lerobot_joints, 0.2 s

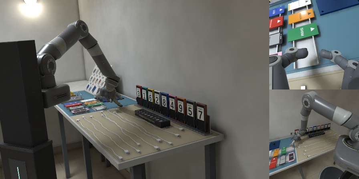R joints -6 59 -16 97 -60 -60 159, 732 109 53, 45 60 -65, 65 -73 -22, 28, tips 0 -27 158, 30 124 157, 0 25 160, -30 123 159. Torso joints 868. Base. Camera -991 -1081 537, 86 47 -19, 46 -88 -7
{"j1.pos": -6.2, "j2.pos": 59.3, "j3.pos": -15.6, "j4.pos": 97.4, "j5.pos": -59.7, "j6.pos": -59.8, "j7.pos": 159.2, "grip.pos": 19, "thumb_x.pos": 0.0, "thumb_y.pos": -26.7, "thumb_z.pos": 158.0, "index_x.pos": 30.3, "index_y.pos": 124.4, "index_z.pos": 157.0, "middle_x.pos": 0.0, "middle_y.pos": 24.9, "middle_z.pos": 160.0, "ring_x.pos": -30.3, "ring_y.pos": 122.6, "ring_z.pos": 158.8, "t1.pos": 868.3, "forward.pos": 0.0, "left.pos": 0.0, "turn_left.pos": 0.0}

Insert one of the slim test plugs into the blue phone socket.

{"j1.pos": -7.1, "j2.pos": 58.1, "j3.pos": -15.0, "j4.pos": 100.5, "j5.pos": -57.8, "j6.pos": -59.3, "j7.pos": 156.7, "grip.pos": 19, "thumb_x.pos": 0.0, "thumb_y.pos": -27.2, "thumb_z.pos": 157.5, "index_x.pos": 30.3, "index_y.pos": 124.3, "index_z.pos": 157.2, "middle_x.pos": 0.0, "middle_y.pos": 25.1, "middle_z.pos": 159.9, "ring_x.pos": -30.3, "ring_y.pos": 127.6, "ring_z.pos": 153.8, "t1.pos": 868.5, "forward.pos": 0.0, "left.pos": 0.0, "turn_left.pos": 0.0}
